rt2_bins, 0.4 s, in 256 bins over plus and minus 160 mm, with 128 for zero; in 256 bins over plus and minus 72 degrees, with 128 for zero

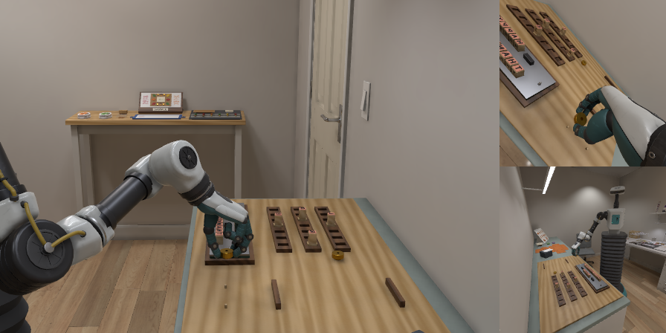R 411 -406 93, -1 0 -100, 84 -55 -1, 20, tips 15 28 124, 24 62 126, 7 64 125, -10 42 57, -22 41 51. Base. Camera -386 -1061 546, 77 58 -26, 60 -80 1

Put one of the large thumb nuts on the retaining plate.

0 184 170 128 128 128 179 240 128 128 128 128 128 128 128 128 128 128 129 127 128 128 128 128 128 128
